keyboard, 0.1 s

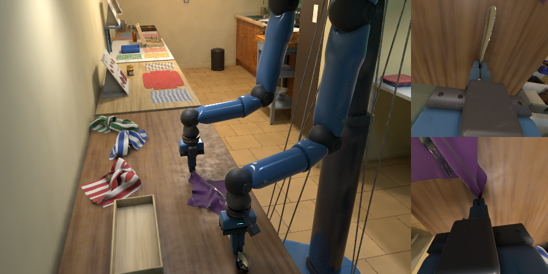R -69 709 1220, 0 100 0, -98 0 -20, 2. L 77 712 766, 0 100 0, 98 0 21, 6. Base. Camera 1540, -1 42 91, 100 2 0

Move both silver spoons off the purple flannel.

L> f1 x1
